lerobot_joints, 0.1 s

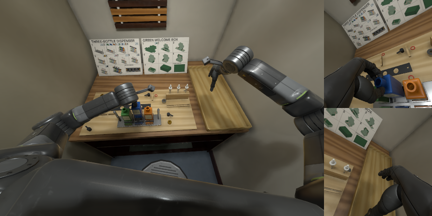R joints 73 41 -69 96 -132 78 -125, 569 -195 273, 0 0 -100, 100 -5 0, 96, tips 15 -12 123, 21 106 124, 4 106 125, -13 107 122, -28 104 102. L joints 39 44 -52 127 20 -108 84, 413 221 197, 2 0 -100, -86 -51 -2, 17, tips 15 -31 124, 24 -64 125, 6 -62 125, -10 -42 56, -22 -42 51. Torso joints 369. Base. Camera 64 11 691, 56 8 -82, 15 -99 0
{"right_j1.pos": 72.8, "right_j2.pos": 41.1, "right_j3.pos": -69.2, "right_j4.pos": 95.7, "right_j5.pos": -132.3, "right_j6.pos": 78.1, "right_j7.pos": -125.4, "right_grip.pos": 100, "right_thumb_x.pos": 15.0, "right_thumb_y.pos": -12.0, "right_thumb_z.pos": 123.1, "right_index_x.pos": 21.1, "right_index_y.pos": 105.6, "right_index_z.pos": 124.2, "right_middle_x.pos": 4.0, "right_middle_y.pos": 106.3, "right_middle_z.pos": 125.3, "right_ring_x.pos": -12.5, "right_ring_y.pos": 106.7, "right_ring_z.pos": 121.6, "right_little_x.pos": -28.1, "right_little_y.pos": 104.4, "right_little_z.pos": 102.2, "left_j1.pos": 39.3, "left_j2.pos": 43.7, "left_j3.pos": -51.9, "left_j4.pos": 126.6, "left_j5.pos": 20.5, "left_j6.pos": -107.9, "left_j7.pos": 84.3, "left_grip.pos": 18, "left_thumb_x.pos": 15.0, "left_thumb_y.pos": -30.7, "left_thumb_z.pos": 123.9, "left_index_x.pos": 24.2, "left_index_y.pos": -63.6, "left_index_z.pos": 125.0, "left_middle_x.pos": 5.8, "left_middle_y.pos": -62.2, "left_middle_z.pos": 125.2, "left_ring_x.pos": -9.9, "left_ring_y.pos": -42.1, "left_ring_z.pos": 56.3, "left_little_x.pos": -21.7, "left_little_y.pos": -41.6, "left_little_z.pos": 51.4, "t1.pos": 369.5, "forward.pos": 0.0, "left.pos": 0.0, "turn_left.pos": 0.0}

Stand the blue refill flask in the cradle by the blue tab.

{"right_j1.pos": 72.8, "right_j2.pos": 41.0, "right_j3.pos": -69.3, "right_j4.pos": 95.6, "right_j5.pos": -132.3, "right_j6.pos": 78.1, "right_j7.pos": -125.4, "right_grip.pos": 100, "right_thumb_x.pos": 14.9, "right_thumb_y.pos": -12.0, "right_thumb_z.pos": 123.1, "right_index_x.pos": 21.1, "right_index_y.pos": 105.6, "right_index_z.pos": 124.3, "right_middle_x.pos": 3.9, "right_middle_y.pos": 106.3, "right_middle_z.pos": 125.3, "right_ring_x.pos": -12.6, "right_ring_y.pos": 106.7, "right_ring_z.pos": 121.6, "right_little_x.pos": -28.2, "right_little_y.pos": 104.3, "right_little_z.pos": 102.2, "left_j1.pos": 37.7, "left_j2.pos": 44.0, "left_j3.pos": -52.6, "left_j4.pos": 127.7, "left_j5.pos": 19.6, "left_j6.pos": -107.9, "left_j7.pos": 85.2, "left_grip.pos": 2, "left_thumb_x.pos": 17.3, "left_thumb_y.pos": -50.4, "left_thumb_z.pos": 117.4, "left_index_x.pos": 22.7, "left_index_y.pos": -53.9, "left_index_z.pos": 121.8, "left_middle_x.pos": 5.5, "left_middle_y.pos": -52.6, "left_middle_z.pos": 121.2, "left_ring_x.pos": -10.1, "left_ring_y.pos": -41.7, "left_ring_z.pos": 56.8, "left_little_x.pos": -21.1, "left_little_y.pos": -40.7, "left_little_z.pos": 52.0, "t1.pos": 369.5, "forward.pos": 0.0, "left.pos": -0.1, "turn_left.pos": 0.0}
